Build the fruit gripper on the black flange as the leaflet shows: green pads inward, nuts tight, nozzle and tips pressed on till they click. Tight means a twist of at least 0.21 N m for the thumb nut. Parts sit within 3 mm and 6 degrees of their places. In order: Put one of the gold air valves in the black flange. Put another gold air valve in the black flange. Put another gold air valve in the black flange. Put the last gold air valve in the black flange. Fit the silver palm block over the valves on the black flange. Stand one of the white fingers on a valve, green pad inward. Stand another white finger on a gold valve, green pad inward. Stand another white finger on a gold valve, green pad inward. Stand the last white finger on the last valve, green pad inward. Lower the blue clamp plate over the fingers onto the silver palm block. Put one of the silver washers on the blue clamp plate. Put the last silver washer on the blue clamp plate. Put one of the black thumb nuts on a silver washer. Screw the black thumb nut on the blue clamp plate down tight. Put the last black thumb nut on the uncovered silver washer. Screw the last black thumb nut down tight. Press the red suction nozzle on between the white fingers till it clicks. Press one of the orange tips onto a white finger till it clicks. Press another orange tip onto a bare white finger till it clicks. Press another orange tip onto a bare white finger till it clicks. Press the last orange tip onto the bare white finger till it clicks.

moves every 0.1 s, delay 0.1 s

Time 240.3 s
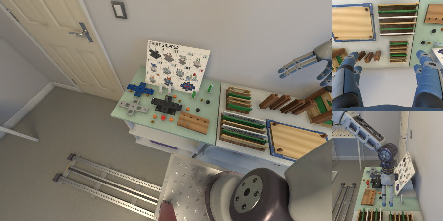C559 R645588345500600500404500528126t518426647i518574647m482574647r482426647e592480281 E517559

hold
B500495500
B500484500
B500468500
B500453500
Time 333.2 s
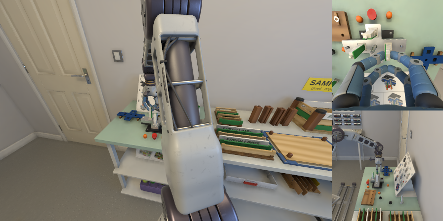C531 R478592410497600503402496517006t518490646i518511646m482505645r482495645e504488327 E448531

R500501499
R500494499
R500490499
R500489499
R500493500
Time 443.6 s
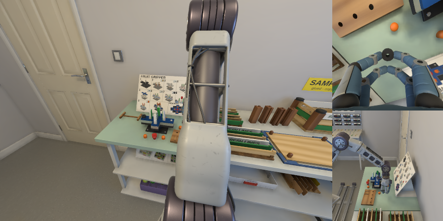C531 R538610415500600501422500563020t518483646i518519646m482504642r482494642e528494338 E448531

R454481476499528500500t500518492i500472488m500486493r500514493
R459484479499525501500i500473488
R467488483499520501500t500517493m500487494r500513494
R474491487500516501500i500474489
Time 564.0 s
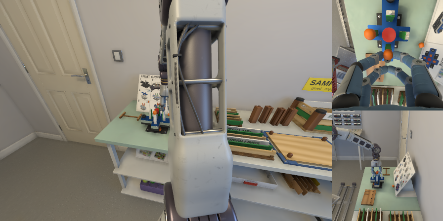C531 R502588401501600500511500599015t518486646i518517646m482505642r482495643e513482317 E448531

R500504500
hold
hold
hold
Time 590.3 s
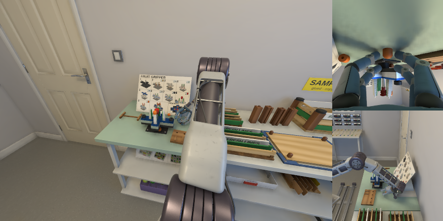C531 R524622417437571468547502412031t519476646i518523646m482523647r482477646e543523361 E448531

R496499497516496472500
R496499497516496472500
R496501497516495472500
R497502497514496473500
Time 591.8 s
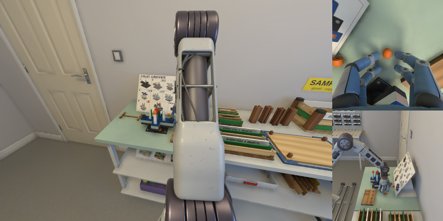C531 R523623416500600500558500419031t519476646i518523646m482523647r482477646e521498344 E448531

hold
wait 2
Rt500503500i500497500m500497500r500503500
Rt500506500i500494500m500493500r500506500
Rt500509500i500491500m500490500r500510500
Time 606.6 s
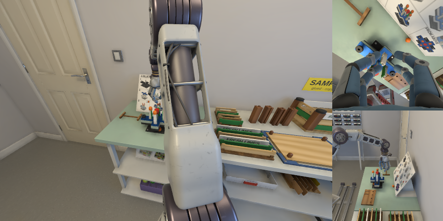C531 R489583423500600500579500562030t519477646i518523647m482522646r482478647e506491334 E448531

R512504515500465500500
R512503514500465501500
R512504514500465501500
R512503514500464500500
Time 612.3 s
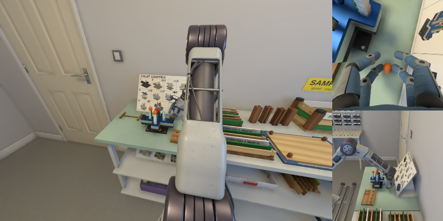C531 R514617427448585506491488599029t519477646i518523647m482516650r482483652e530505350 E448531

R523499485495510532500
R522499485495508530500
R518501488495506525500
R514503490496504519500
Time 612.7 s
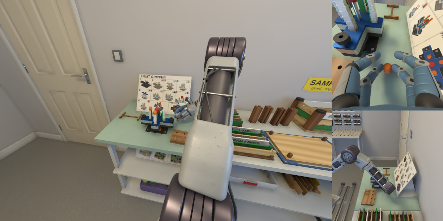C531 R523616421417554510509496599029t519477646i518523647m482516650r482483652e550514353 E448531

R508507494497502512500
R503509497
R500507500
R500503500
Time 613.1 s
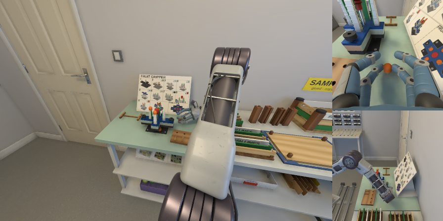C531 R525618419411545510512500599029t519477646i518523647m482516650r482483652e554519355 E448531

hold
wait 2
R500503500
R500505500
R500506500
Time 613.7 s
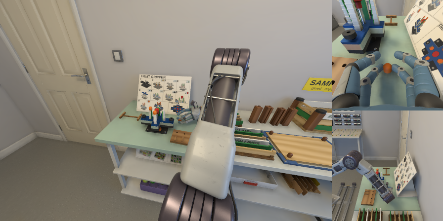C531 R525619419412546510511500599029t519477646i518523647m482516650r482483652e555520355 E448531

R500504500
hold
hold
Rm500507500r500495500
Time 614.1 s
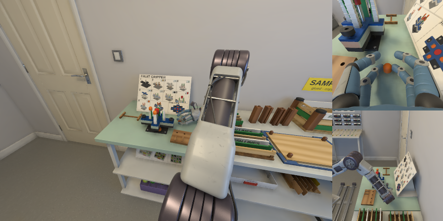C531 R525621419412545510511500599029t519477646i518523647m482516650r482483652e555521356 E448531

R499501500m500508499r500492499
hold
Rm500506499r500494498
Rm500502499r500497498
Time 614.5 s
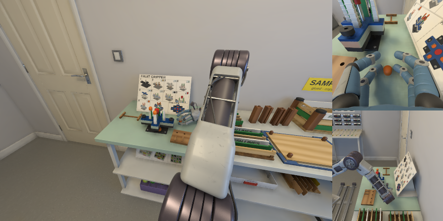C531 R525621419412546510511500599029t519477646i518523647m482522649r482477651e555521356 E448531

Rm500501499
Rm500500499r500500498
Rm500500499r500501498
Rm500500499r500501498
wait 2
R501499500499500495500m500499500r500501500
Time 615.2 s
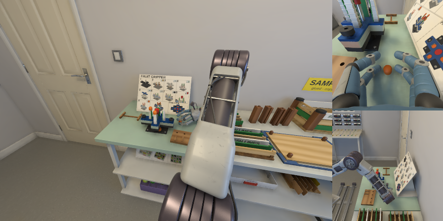C531 R525621419412546510511500599030t519477647i518523647m482524647r482476647e555521356 E448531

R502499500498500489500
R503498500497500481500
R504498499496500475500
R504497499496500469500
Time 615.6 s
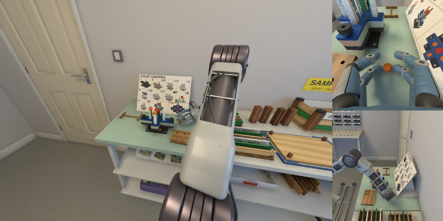C531 R526621419419558509511501599030t519477647i518523647m482523647r482477647e552516353 E448531

R504499499496500466500
R503501499495500464500
R502502500495500464500
R501503500496500466500
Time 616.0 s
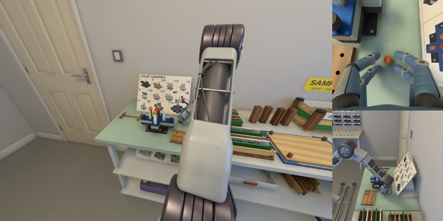C531 R529622419458591504512501599030t519477647i518523647m482523647r482477647e535502346 E448531

R501504500496500469500
R501504501497500476500
R500504501498500483500
R500502500499500491500
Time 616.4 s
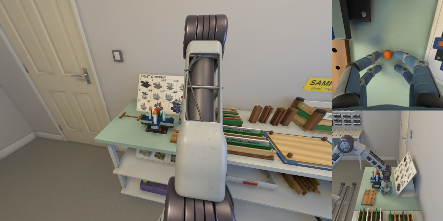C531 R530623419495600501512500599030t519477647i518523647m482523647r482477647e525500346 E448531

hold
hold
hold
hold
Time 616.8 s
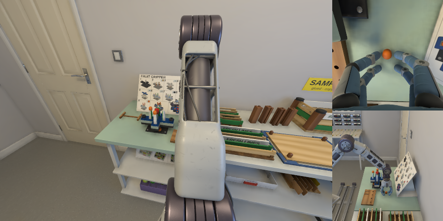C531 R530624419500600500512500599030t519477647i518523647m482523647r482477647e524500346 E448531

R501501500
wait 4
Rt500503500i500497500m500496500r500504500
Rt500507500i500493500m500492500r500508500
Rt500510500i500490500m500489500r500511500
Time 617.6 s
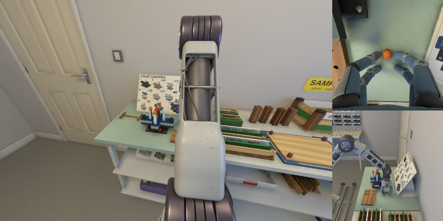C531 R531624419500600500512500599027t519479646i518521647m482522647r482479647e524501346 E448531

Rt500505500i500495500m500494500r500506500
Rt500499500i500500499m500494500r500506500
Rt500505498i500493497m500495497r500505497
Rt500510496i500486495m500489495r500511495
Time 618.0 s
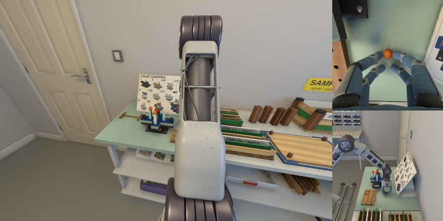C531 R531624419500600500512500599020t519482647i518518647m482513647r482487647e524501346 E448531

Rt500514495i500482494m500486493r500514493
Ri500482493
Ri500482493
hold
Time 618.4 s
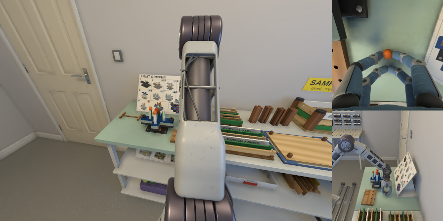C531 R531624419500600500512500599017t519484647i518517647m482506643r482494644e524501346 E448531

hold
R500494500
R499487499
R494479499500496500500
R487474500500491500500
R477468500500483500500
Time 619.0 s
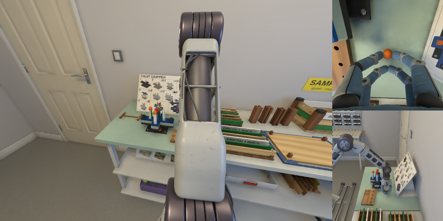C531 R530619419500600500510500600017t519484647i518517647m482506643r482494644e524498344 E448531

R468465499500476500500
R460460498500470500500
R457458499499468500500
R456457499499468500500
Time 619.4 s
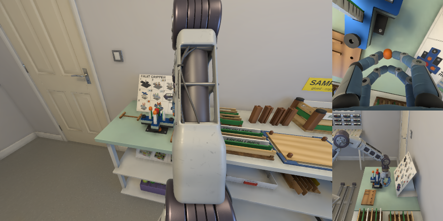C531 R515603418501600500473500596017t519484647i518517647m482506643r482494644e516492335 E448531

R457459499499469500500
R461461499500471501500
R467469499500475501500
R475482499500481500500
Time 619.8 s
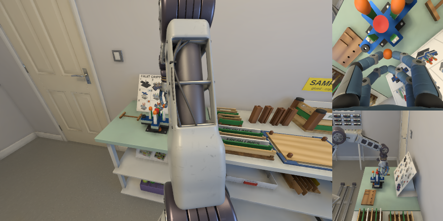C531 R499586417500600500435500576017t519484647i518517647m482506643r482494644e510488329 E448531

R481495499499486500500
R490506500499492500500
R496509500
R500508500
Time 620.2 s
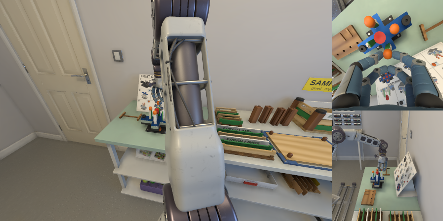C531 R492584417501600500423501564017t519484647i518517647m482506643r482494644e508489330 E448531

hold
hold
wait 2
R501502501
R501503502
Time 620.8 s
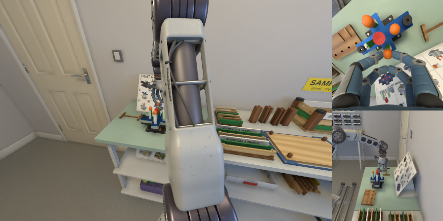C531 R492586417501600500423501564017t519484647i518517647m482506643r482494644e508489330 E448531

hold
hold
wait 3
R501501500
R501503500
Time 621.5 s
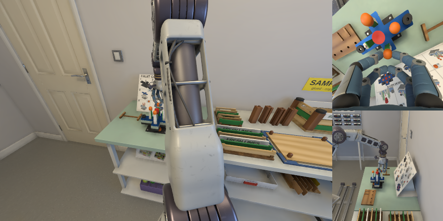C531 R492587417501600500423501564017t519484647i518517647m482506643r482494644e508489331 E448531

R500503500
R500503500
R500502500
hold
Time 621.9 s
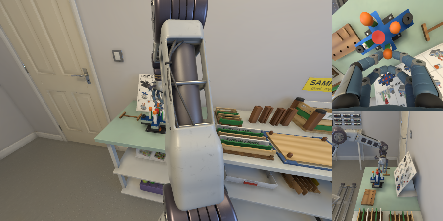C531 R492588418501600500423501564017t519484647i518517646m482506643r482494644e508490331 E448531

hold
Rt500519491i500473488m500483491r500517491
R500502500t500525487i500465481m500475485r500525485
R500503500t500526487i500464480m500475484r500526484
R500504499m500475484
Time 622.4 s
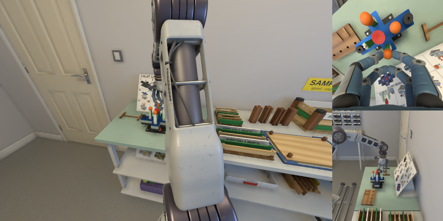C531 R492588418501600500423501564016t519485646i518517646m482505643r482495643e508490331 E448531

R500504500t500525487
R500505500
R500506500
R500507500
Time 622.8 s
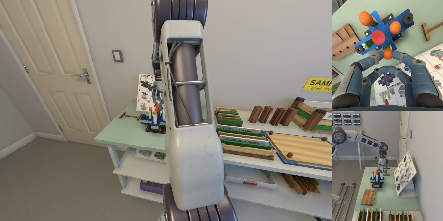C531 R492588417500600500423501564015t519486646i518517646m482505643r482495643e508490331 E448531

hold
Ri500463479m500474483r500526483
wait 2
R500506500
R500507500
R500508500t499526487i500462479m500473483r500527483
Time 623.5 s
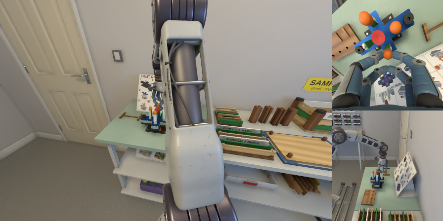C531 R492589418500600500423500564015t519486646i518517646m482505643r482495643e508490332 E448531

R500508500
hold
hold
R500503500
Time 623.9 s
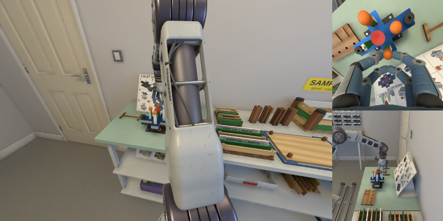C531 R492590417500600499423500564015t518486646i518517646m482505643r482495643e508490332 E448531

R500501500
R500499500
R500498500
R500498500t500525487i500463480m500474484r500526484
hold
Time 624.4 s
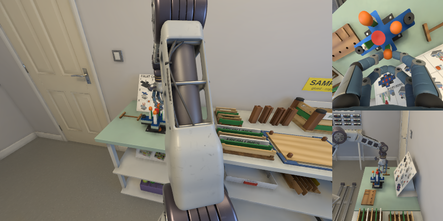C531 R492589417501600499423501564015t518485646i518517646m482505643r482495643e508490331 E448531

hold
Ri500464480m500475484r500525484
R500500500
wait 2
Rt500513495i500480492m500487493r500513493
Rt501500500i500499500m500499500r500501500
Rt500499500i500501500m500501500r500499500
hold
Rt499500499m500500499r500500499
Rt500499500i500500499m500500499r500500499
Rt500496499i500504499m500504500r500496500
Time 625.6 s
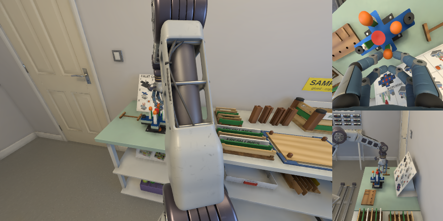C531 R492589417501600500423501564020t518483646i518519647m482507643r482493644e508490331 E448531

Rt500491500i500509500m500513502r500486502
Rt500492500i500508500m500514503r500485503
Rt500496500i500504500m500512502r500488502
Ri500499500m500507501r500493501
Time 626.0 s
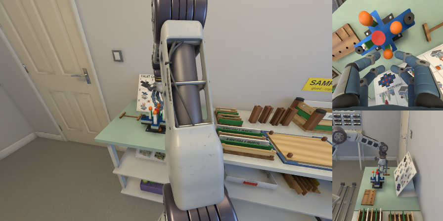C531 R492589417501600500423501564034t518475646i518525646m482517645r482483645e508490331 E448531

Rm500504501
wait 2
Rm500501500
hold
R500495500
R500486500
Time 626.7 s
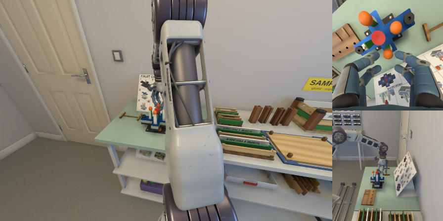C531 R492589417501600500423501564034t518475646i518525646m482524646r482476646e508490331 E448531

R500476500
R500469500
R500470500
R500478500
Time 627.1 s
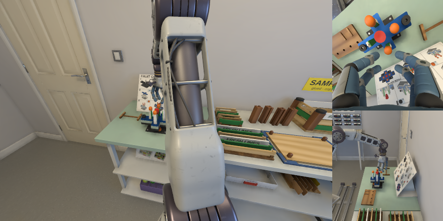C531 R492581417501600500423501564034t518475646i518525646m482525646r482476646e508488329 E448531

R500488500
R500495500
hold
hold
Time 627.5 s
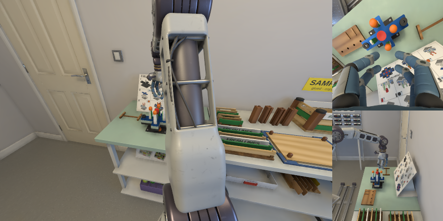C531 R492574417501600500423501564034t518475646i518525646m482525646r482476646e509487327 E448531

hold
B497499500
B489495500
B477488500
B465482500
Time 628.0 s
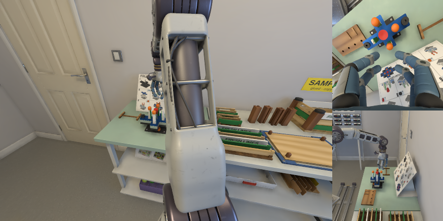C531 R492574417501600500423501564034t518475646i518525646m482525646r482476646e508487327 E448531

B454478500
B447475500
B442472501
B441470501
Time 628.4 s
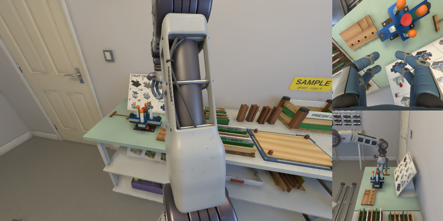C531 R492574417501600500423501564034t518475646i518525646m482525646r482476646e509487327 E448531

B442471501
B445474500
B452477500
B461480500
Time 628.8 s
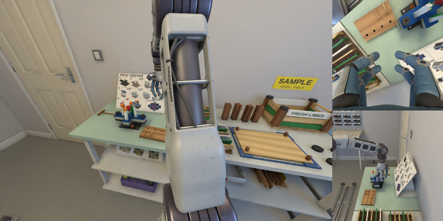C531 R492574417501600500423501564034t518475646i518525646m482525646r482476646e506487328 E448531

B472486500
B483492500
hold
hold
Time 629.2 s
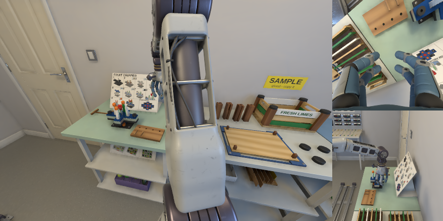C531 R492574417501600500423501564034t518475646i518525646m482525646r482476646e508487327 E448531

hold
hold
hold
R500504496499496497500
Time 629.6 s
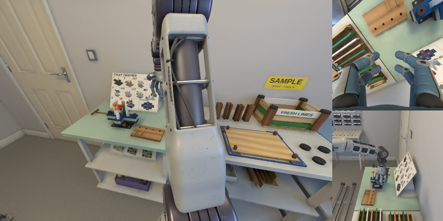C531 R492574417501600500423501564034t518475646i518525646m482525646r482476646e509487327 E448531

R500508492498491494500
R499513487497486490500
R500515484496481487500
R500516481494477484500
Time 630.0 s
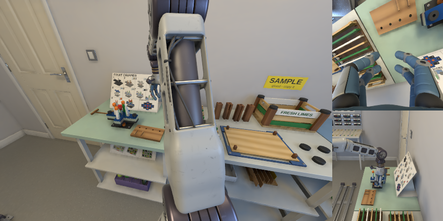C531 R493579413514599497413513548034t518475646i518524646m482525646r482476646e506487327 E448531

R501516481493474483500
R501515482493473482500
R501513484493473482500
R501510486493473482500
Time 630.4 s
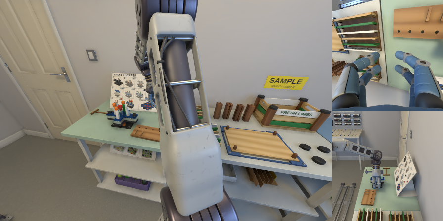C531 R494584406536593498408536516034t518475646i518524646m482525646r482476646e501487326 E448531

R500509488493473482500
R499506490493473482500
R498505492492473481500
R497503494492473481500
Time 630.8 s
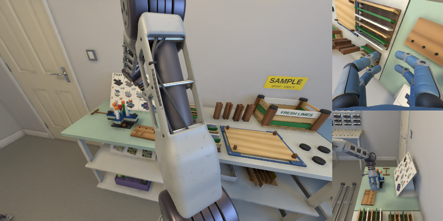C531 R495587401557581507421558478034t518475646i518524646m482525646r482476646e495488324 E448531

R494503495492473482500
R492501496492473482500
R490501498492473481500
R488500499492474481500
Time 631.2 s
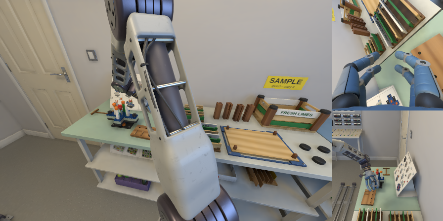C531 R493588400571566525454570446034t518475646i518524646m482525646r482476646e489488322 E448531

R486500499493474481500
R483499500493474480500
R480500500493474480500
R478500500493474480500
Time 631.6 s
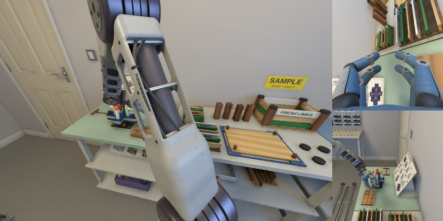C531 R485587401574547549504569428034t518475646i518524646m482525646r482476646e482490319 E448531

R476501499494474480500
R472502499494474480500
R469503498495474480500
R467504496495474479500
